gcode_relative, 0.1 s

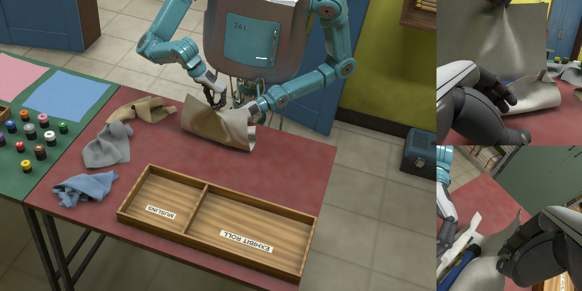R 412 -47 948, 0 0 -100, 7 100 0, 0, tips 16 43 122, 21 57 125, 4 52 122. L 296 -36 793, 10 -83 -55, -96 6 -26, 37, tips 15 -21 124, 21 -73 125, 4 -72 125. Base. Camera 1647 282 2025, -69 -17 -70, -29 95 6

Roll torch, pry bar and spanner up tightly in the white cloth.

T2 G91 G1 X2.8 Y0.0 Z0.0 A-0.1 B-0.2 C0.0 S36.6
